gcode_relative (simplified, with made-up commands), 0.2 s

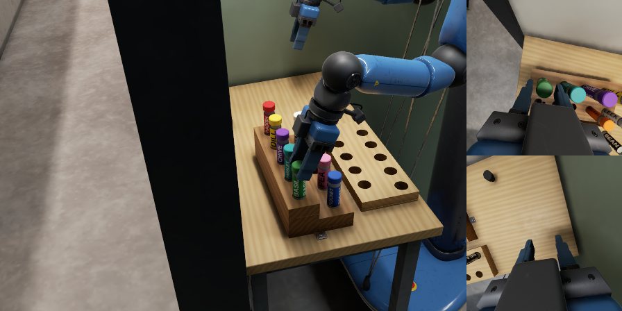R 342 -255 174, 29 -4 -96, -15 -99 0, 44. L 530 320 167, 36 -2 -93, -4 -100 0, 44. Base. Camera 808 1117 832, -14 -79 -60, -97 23 -8

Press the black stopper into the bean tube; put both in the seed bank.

T1 G91 G1 X4.0 Y1.9 Z-1.3 A0.0 B0.0 C0.5 S44.2
T2 G91 G1 X0.0 Y0.3 Z3.3
